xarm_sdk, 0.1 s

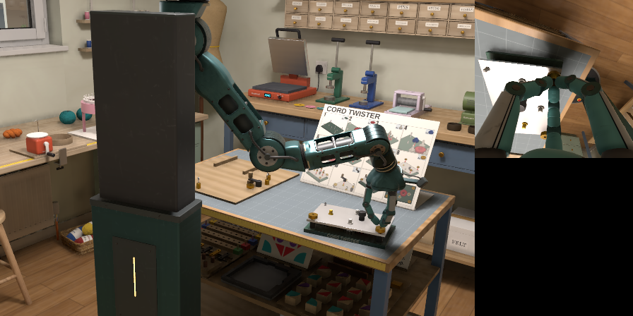R 287 -474 76, -1 0 -100, -90 43 1, 5, tips 0 -11 152, 10 6 152, -9 5 153. Base. Camera -1104 -643 651, 88 37 -29, 40 -92 2
arm.set_servo_cartesian([287.0, -474.3, 75.6, 179.5, 0.1, -115.3])
arm.set_gripper_position(29)
arm.move_thumb(0.0, -10.9, 152.5)
arm.move_index(9.7, 5.6, 152.4)
arm.move_middle(-9.1, 5.2, 152.6)
base.move(0.0, 0.0, 0.0)

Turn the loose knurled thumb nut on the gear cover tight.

arm.set_servo_cartesian([286.1, -475.6, 71.5, 179.5, 0.1, -85.8])
arm.set_gripper_position(32)
arm.move_thumb(0.0, -11.1, 152.9)
arm.move_index(9.3, 6.0, 153.0)
arm.move_middle(-8.9, 5.7, 152.6)
base.move(-0.1, 0.0, 0.0)
